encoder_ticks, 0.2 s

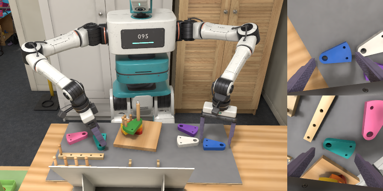R joints 90 56 -103 100 -75 70 -67, 437 -219 867, -10 30 -95, -96 -29 0, 108. L joints 105 44 -125 91 -79 66 17, 498 278 857, 0 0 -100, -40 -92 0, 108. Torso joints 360. Base. Camera 1426 -102 1681, -84 7 -53, 9 100 -1
3067,2684,881,3188,1193,2841,1282,108,3241,2552,629,3084,1152,2800,2246,108,360,0,0,2048

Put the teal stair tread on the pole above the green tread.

3054,2719,880,3207,1194,2818,1293,108,3241,2551,629,3083,1152,2800,2246,108,360,0,0,2048
